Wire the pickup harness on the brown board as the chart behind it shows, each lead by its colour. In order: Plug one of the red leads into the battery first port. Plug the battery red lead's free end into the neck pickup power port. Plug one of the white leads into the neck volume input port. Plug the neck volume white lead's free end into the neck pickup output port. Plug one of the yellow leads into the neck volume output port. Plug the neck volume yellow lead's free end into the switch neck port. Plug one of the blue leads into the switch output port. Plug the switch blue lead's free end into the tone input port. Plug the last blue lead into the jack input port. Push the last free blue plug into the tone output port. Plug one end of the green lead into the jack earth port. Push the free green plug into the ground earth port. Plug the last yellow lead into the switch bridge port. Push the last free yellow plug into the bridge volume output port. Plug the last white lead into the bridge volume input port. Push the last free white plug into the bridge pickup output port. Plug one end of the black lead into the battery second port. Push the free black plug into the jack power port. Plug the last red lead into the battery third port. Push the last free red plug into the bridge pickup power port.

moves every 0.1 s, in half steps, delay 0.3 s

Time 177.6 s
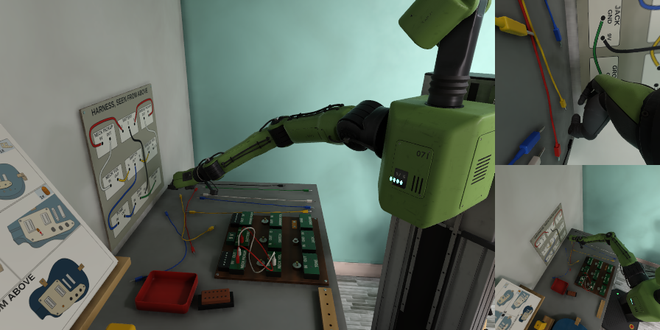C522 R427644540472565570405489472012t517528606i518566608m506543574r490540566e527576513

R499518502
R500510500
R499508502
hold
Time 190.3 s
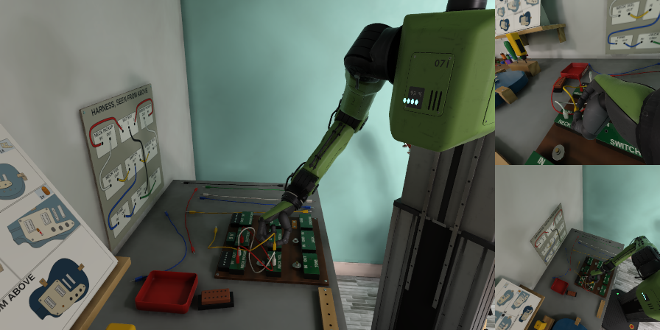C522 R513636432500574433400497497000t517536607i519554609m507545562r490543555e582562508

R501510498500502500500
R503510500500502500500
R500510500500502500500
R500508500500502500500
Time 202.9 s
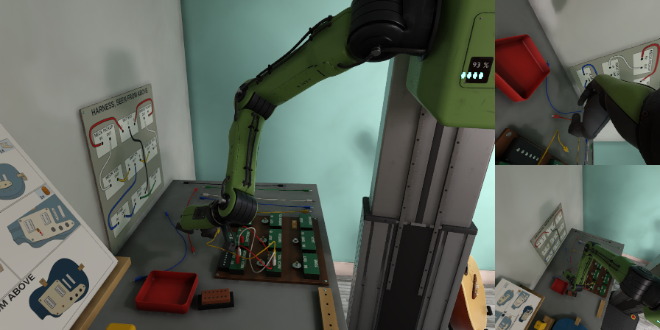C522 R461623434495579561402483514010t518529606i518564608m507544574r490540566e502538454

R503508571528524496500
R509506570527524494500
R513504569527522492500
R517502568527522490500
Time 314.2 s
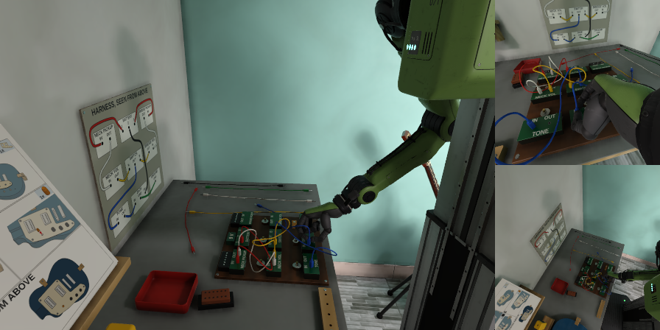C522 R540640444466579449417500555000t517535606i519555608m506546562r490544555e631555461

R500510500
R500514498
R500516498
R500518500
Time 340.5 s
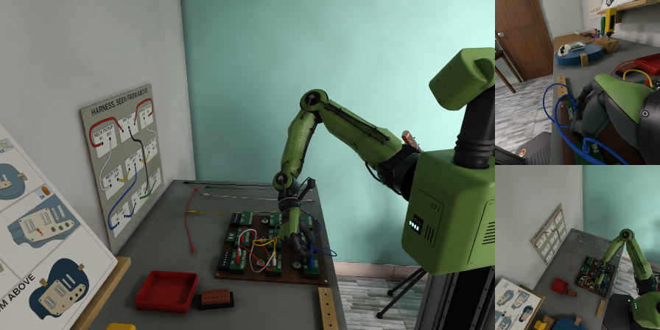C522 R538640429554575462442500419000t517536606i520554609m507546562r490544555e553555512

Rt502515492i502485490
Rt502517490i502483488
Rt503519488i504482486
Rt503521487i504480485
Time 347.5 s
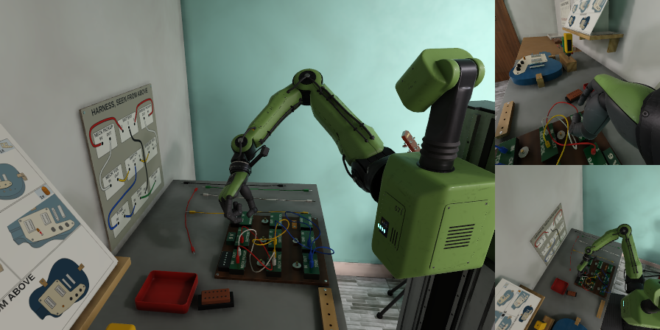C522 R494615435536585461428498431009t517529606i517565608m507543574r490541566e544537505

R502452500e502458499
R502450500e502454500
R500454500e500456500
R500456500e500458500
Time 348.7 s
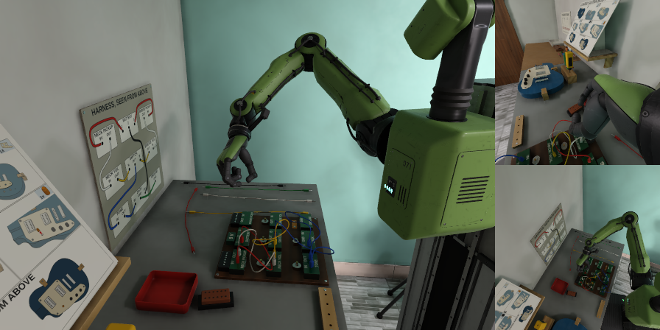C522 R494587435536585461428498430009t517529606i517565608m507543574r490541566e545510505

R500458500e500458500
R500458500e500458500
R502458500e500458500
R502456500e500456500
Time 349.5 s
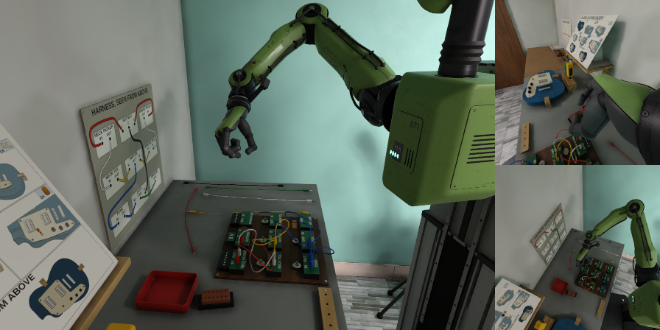C522 R494568435536585461428498430009t517529606i517565608m507543574r490541566e545490505

R502456500e500458500
R502462500e498460501
R500472500e496466501
R500482500e498478501
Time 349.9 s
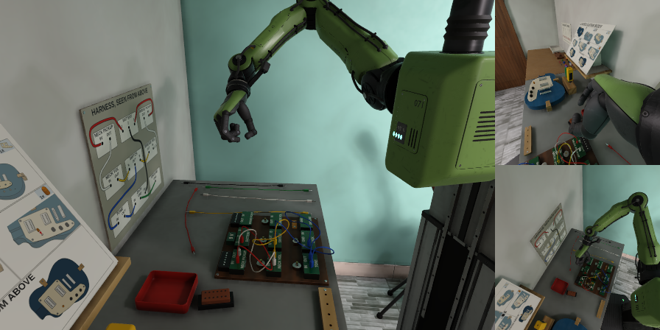C522 R494558435536585461428498431009t517529606i517565608m507543574r490541566e545480505

R500490500
hold
hold
hold
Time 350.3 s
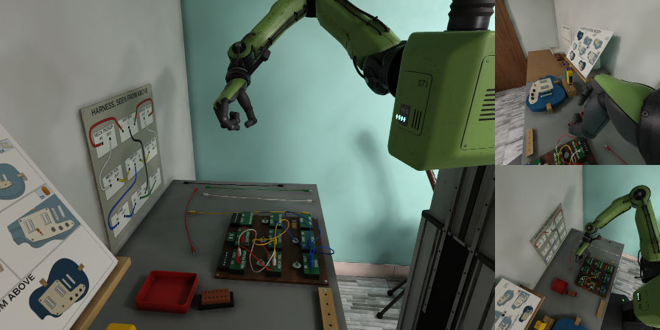C522 R494551435536585461428498431009t517529606i517565608m507543574r490541566e544473505

R484524506496508507500
R468552519492518515500
R462568530494526517500
R460574535497530520500
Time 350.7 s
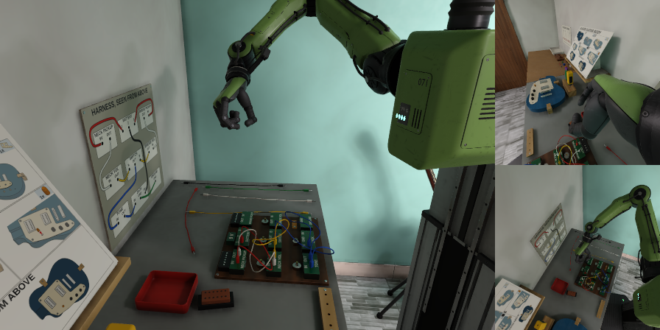C522 R493551435535585460428498431009t517529606i517565608m507543574r490541566e544475506

R466576537500532518500
R472572538502532517500
R477566544507532514500
R482564549509534513500
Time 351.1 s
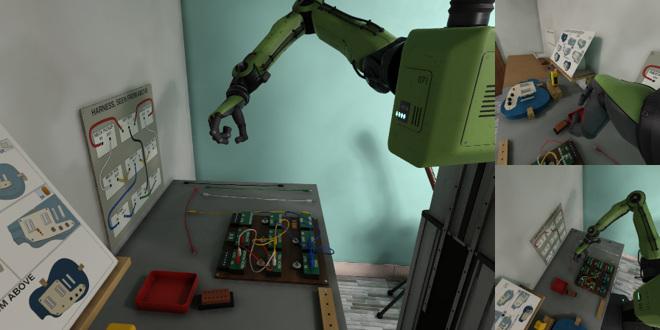C522 R484567442514586451416484447009t517529606i517565608m507543574r490541566e546492516

R485562552512534511500
R491560553512534509500
R497558555515534506500
R502554558516534504500
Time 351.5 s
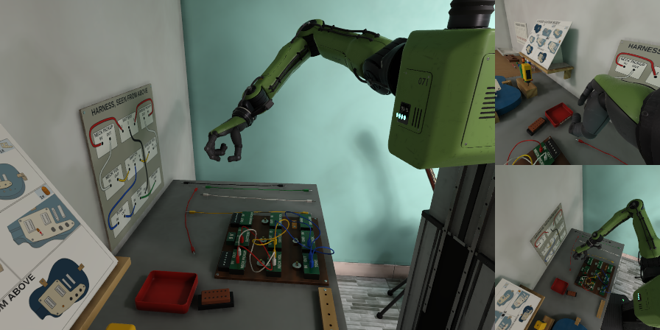C522 R479580451496588454409478466009t517529606i517565608m507543574r490541566e550503520

R504550559516534504500
R509548562518532502500
R513546563519532499500
R517544562517532498500
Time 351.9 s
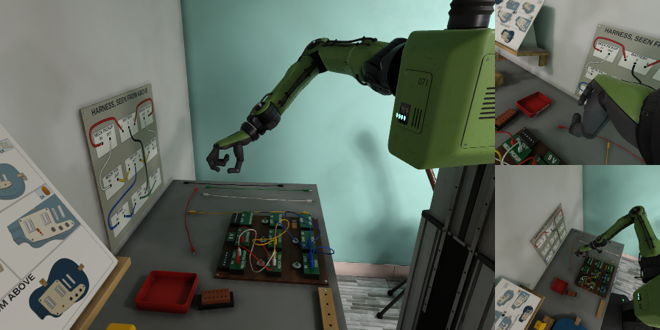C522 R478594464480592466404475488009t517529606i517565608m507543574r490541566e558517524

R522542561517532496500
R525538564520532495500
R527536565520532495500
R530534563518532494500
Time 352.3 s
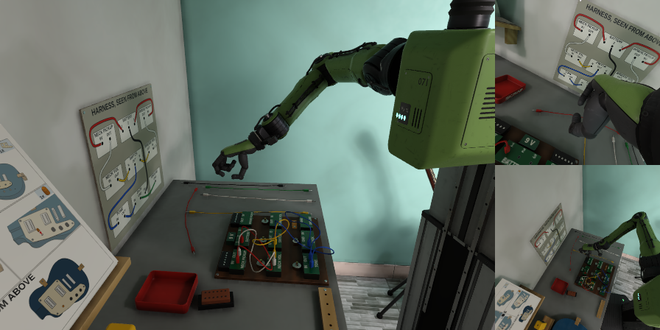C522 R480604478474595484404475509009t517529606i517565608m507543574r490541566e566528525

R534532562518532492500
R536532561519530490500
R539530559517530488500
R539526557517530488500
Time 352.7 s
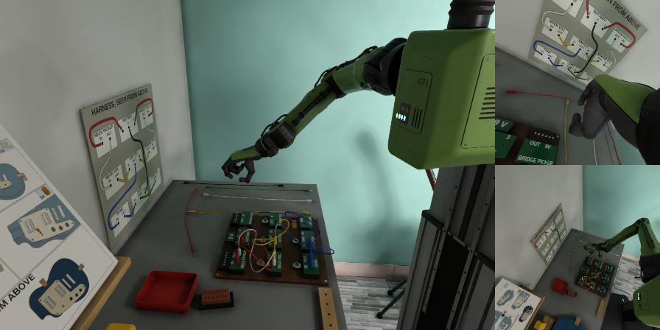C522 R487614495478597506408477532009t517529606i517565608m507543574r490541566e575540524

R542524556517530488500
R544524556516532485500
R544524554516530485500
R547522551516530485500
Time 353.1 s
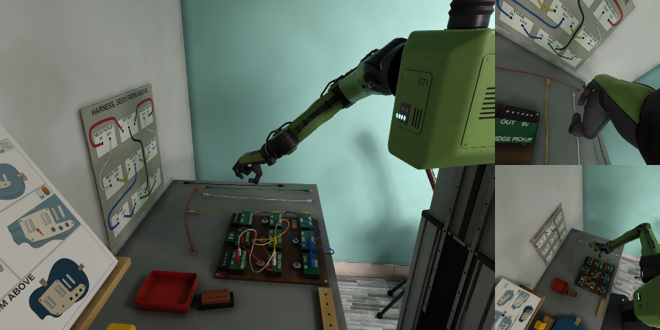C522 R496620509489597523416479549009t517529606i517565608m507543574r490541566e580548522

R550518548515530483500
R550516546515530483500
R550514546515530483500
R551514544513530481500
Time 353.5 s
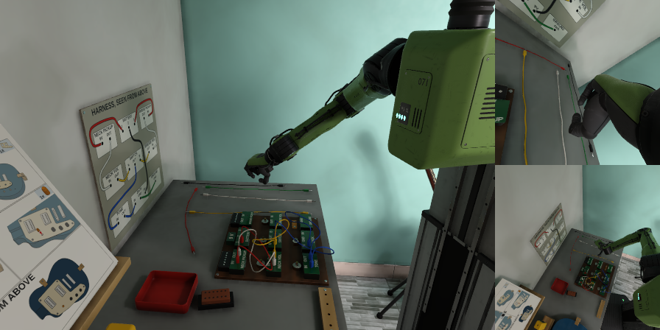C522 R506625520504594533425481564009t517529606i517565608m507543574r490541566e583553519

R552512540513528481500
R552510538513528481500
R555510536513530481500
R555508534511530480500
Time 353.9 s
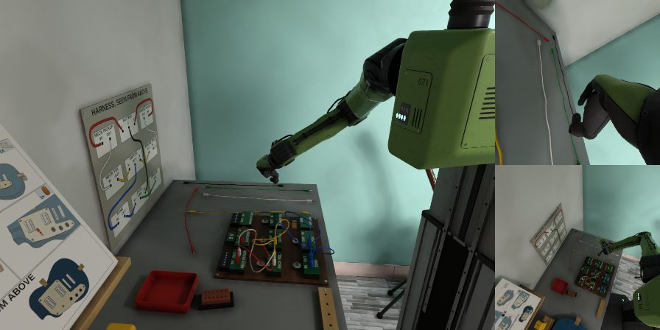C522 R518628530525588539439483578009t517529606i517565608m507543574r490541566e585560516

R556506531511528480500
R555504526511528480500
R556504524510528478500
R556502524510528478500
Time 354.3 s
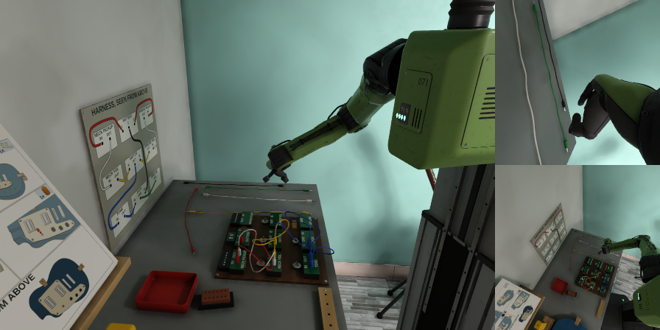C522 R533631539549578538457483589009t517529606i517565608m507543574r490541566e585565512

R556500522509528480500
R553498517509526482500
R544498513506522483500
R535498509505516487500
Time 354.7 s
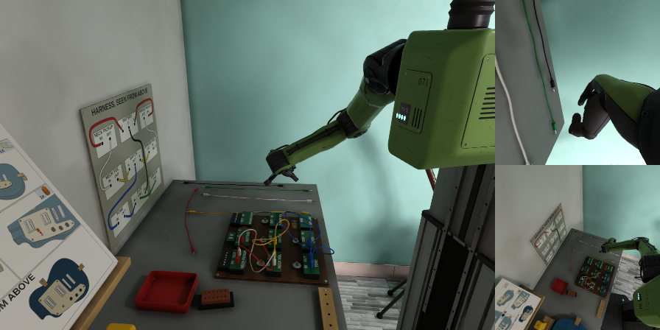C522 R544631543566568532472482594009t517529606i517565608m507543574r490541566e585568510

R519498505504510493500
R506498501
hold
hold
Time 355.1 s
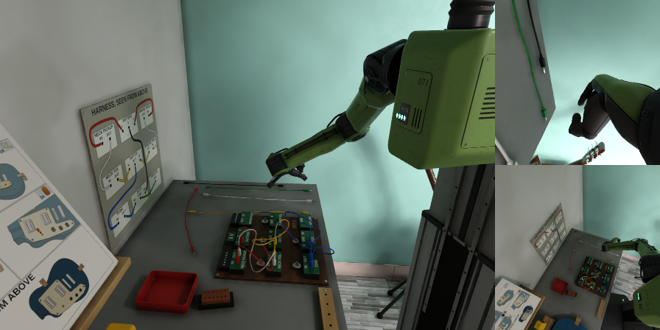C522 R554631546579557523486480597009t517529606i517565608m507543574r490541566e584570508

R502518507496510499500
R505540514494518499500
R506552510492522498500
R507554504490522498500
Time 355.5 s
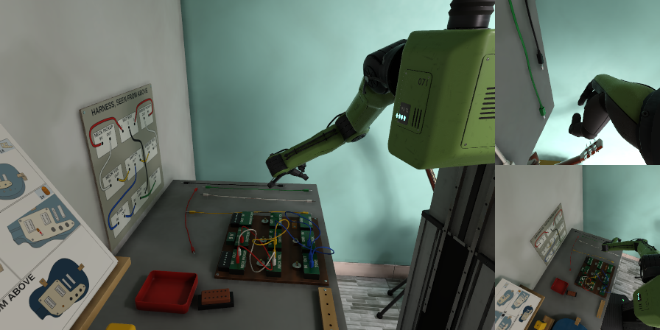C522 R555631546580556521489479597009t517529606i517565608m507543574r490541566e584571508

R509550498492518500500
R508544494493512502500
R503534495497506505500
R500526498498502508500
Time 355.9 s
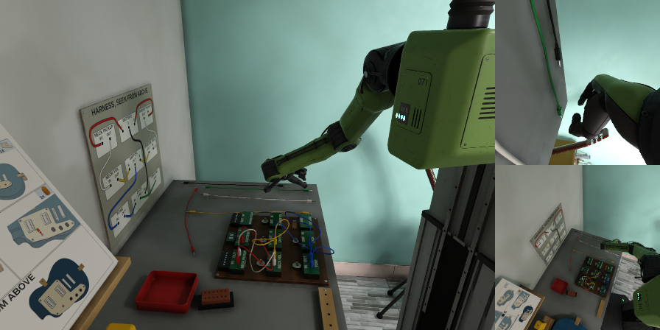C522 R557642547583555503505486599009t517529606i517565608m507543574r490541566e576577502

R500518500
R500512500501498504500
hold
R500504500500500502500t502500501
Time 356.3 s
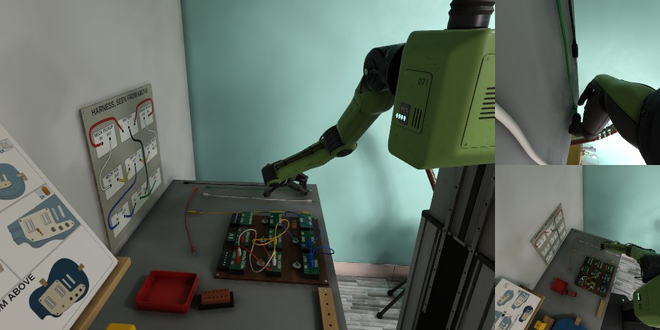C522 R558650546581558498510489599009t517529606i517565608m507543574r490541566e572580499

Rt503500501
Rt504499501
Rt505499501
Rt506499501
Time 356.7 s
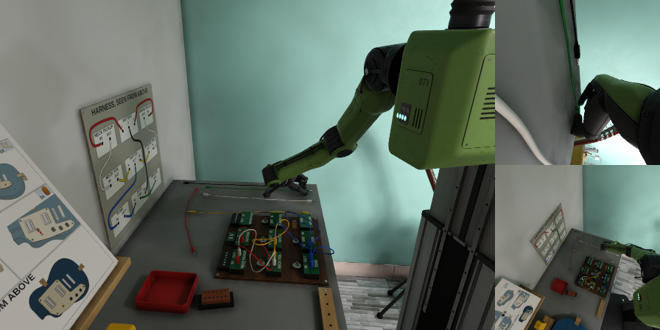C522 R558651546580560498510489599009t514530606i517565608m507543574r490541566e571580498

R502500500t505503501i501496500
Rt504504501i501495500
Rt503504501i500495500
Ri500495500
Rt503503500i501495500
Ri501495500
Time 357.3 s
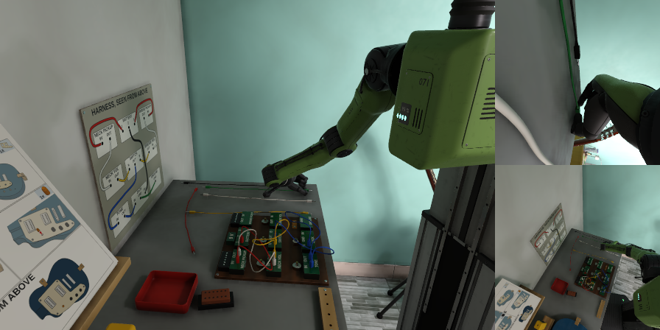C522 R557651546580560498510489599006t515531606i518561608m507543574r490541566e571580498

Rt503503500i501494500
Rt502503500
Ri501494499
Rt501500499i500497498
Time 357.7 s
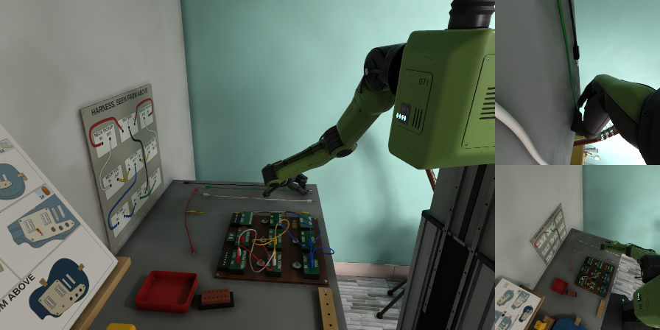C522 R557650547580560499510489599001t516535606i519557609m507543574r490541566e571580498

Rt502502498i501495497m500500498r500500498
Rt502504497i501494496m500500497r500500497
Rm500500497
Ri501494497m500500497r500500497
R502502499m500500497r500500497
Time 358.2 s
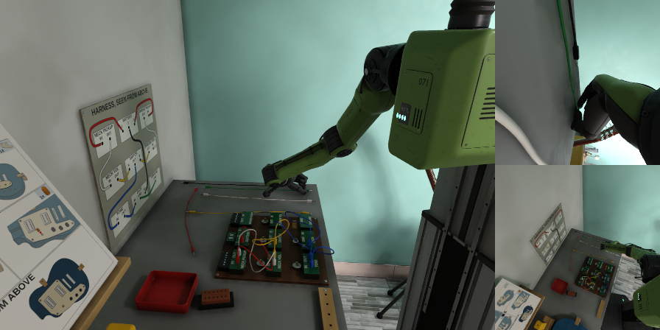C522 R557650547580560499510489599000t516535606i518556608m507543574r490541565e572580498

R502496499499500498500
R502490499499500496500t501504499m500500497r500501497
R502482500500500494500t501504499i501495498m500500497
R500476500500500494500t500502500i500497499m500500497r500501498
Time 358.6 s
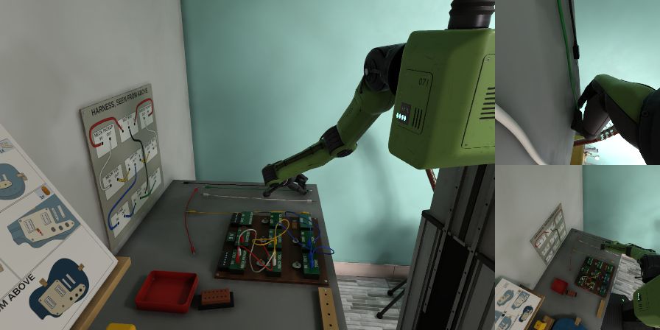C522 R558650547580560499510489599000t517536605i519556608m507543569r490541561e572580498

R500470498500500492500m500501498
R500464498500502490500m500501500r500500501
R500462500500502490500m500500502
R500466500500500490500r500500502
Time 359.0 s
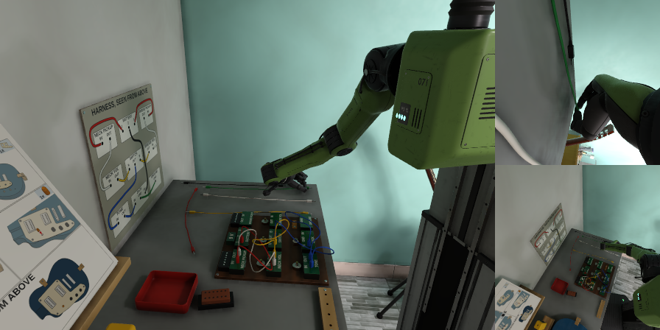C522 R558646547583556499509489599000t517535606i519555608m507543566r490542558e572579499

R500478500500500494500
hold
hold
hold
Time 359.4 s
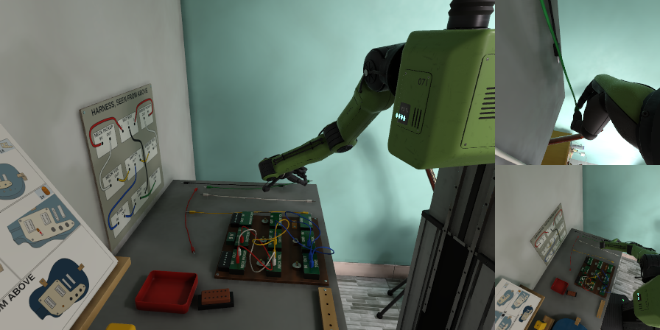C522 R558639547587550498509488599000t517535606i519555608m507544567r490542559e572577502

R500496498
R502486499e500488500
R502474500e500472500
R500462500e500462500
R500452498e501458502
R500444498e503454505
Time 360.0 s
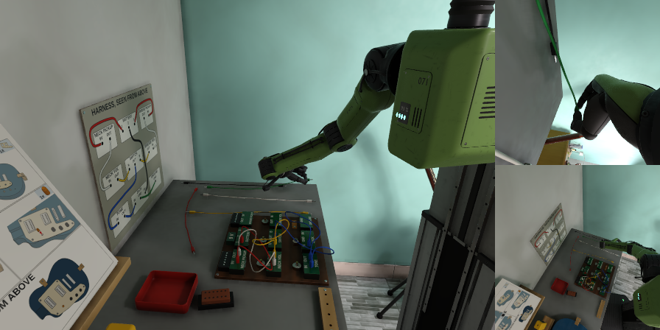C522 R558637547587549498509488599000t517535606i519555608m507544567r490542560e573576502

R502448500e501454502
R502452500e500456502
R502452500e500456500
R502456499e500458500
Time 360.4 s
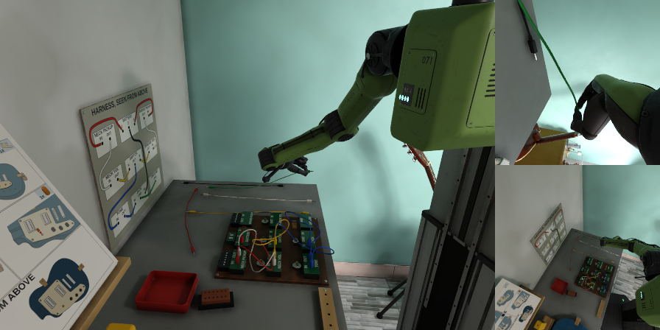C522 R558625546587548499509487599000t517535606i519555608m507544567r490542560e573564502

R502454499e500456500
R502454500e500456500
R502454500e500456500
R500456498e498458500
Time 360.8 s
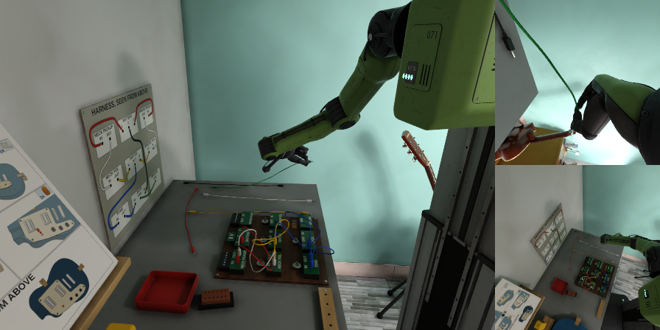C522 R558617547588548499509487599000t517535606i519555608m507544567r490542560e573556502

R500464498e497460497
R502478500e497474497
hold
hold
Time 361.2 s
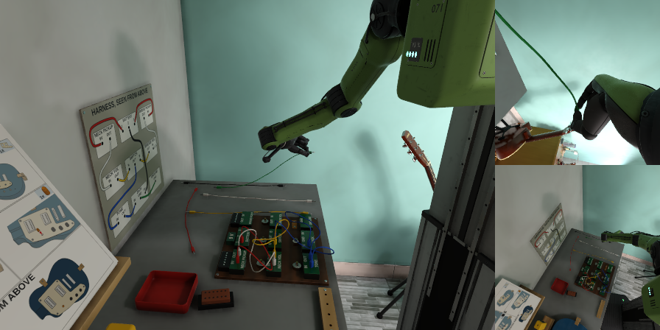C522 R558606547587549498509487599000t517535606i519555608m507544567r490542560e573544502

R498500500
hold
hold
hold
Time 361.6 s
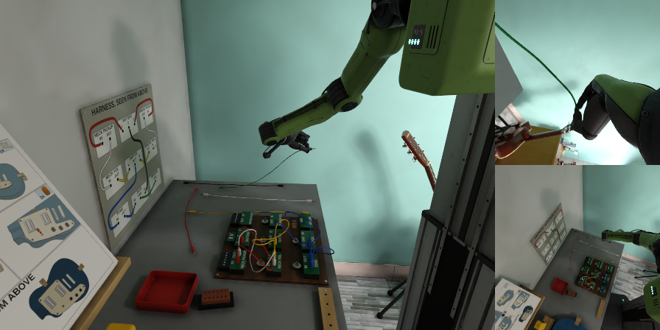C522 R558604547587549498509488599000t517535606i519555608m507544567r490542560e572543502

R500492500500488500500t500505497i501495497m500500501
R498486501500476502500t500508496i501492496m500501500r500500499
R500478498500470502500t501510495i502491495m500501498r500500498
R503472495501466502500t501510495i502490494m500500497r500501497
